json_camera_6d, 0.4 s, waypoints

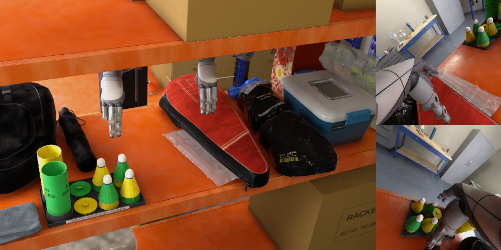R -226 -6 1506, -5 87 50, 5 50 -87, 104, tips 9 -10 133, 26 112 135, 7 113 135, -10 43 71. L 52 -84 1724, -6 83 55, -15 -55 82, 104, tips 9 10 133, 25 -112 135, 6 -113 135, -11 -113 131. Base. Camera 1064, 5 -83 -55
{"right": {"position": [-0.226, -0.006, 1.506], "rotation": [0.998, 0.021, 0.067, 0.047, 0.498, -0.866], "gripper": 0.104, "thumb": [0.009, -0.010, 0.133], "index": [0.026, 0.112, 0.135], "middle": [0.007, 0.113, 0.135], "ring": [-0.010, 0.043, 0.071]}, "left": {"position": [0.052, -0.084, 1.724], "rotation": [-0.986, 0.040, -0.159, -0.154, -0.554, 0.818], "gripper": 0.104, "thumb": [0.009, 0.010, 0.133], "index": [0.025, -0.112, 0.135], "middle": [0.006, -0.113, 0.135], "ring": [-0.011, -0.113, 0.131]}, "base": [0.000, 0.000, 0.000]}

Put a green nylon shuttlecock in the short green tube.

{"right": {"position": [-0.227, -0.006, 1.506], "rotation": [0.998, 0.021, 0.066, 0.047, 0.498, -0.866], "gripper": 0.104, "thumb": [0.009, -0.010, 0.133], "index": [0.026, 0.112, 0.135], "middle": [0.007, 0.113, 0.135], "ring": [-0.010, 0.043, 0.071]}, "left": {"position": [0.052, -0.084, 1.724], "rotation": [-0.986, 0.041, -0.159, -0.155, -0.554, 0.818], "gripper": 0.104, "thumb": [0.009, 0.010, 0.133], "index": [0.025, -0.112, 0.135], "middle": [0.006, -0.113, 0.135], "ring": [-0.011, -0.113, 0.131]}, "base": [0.038, 0.003, -0.005]}
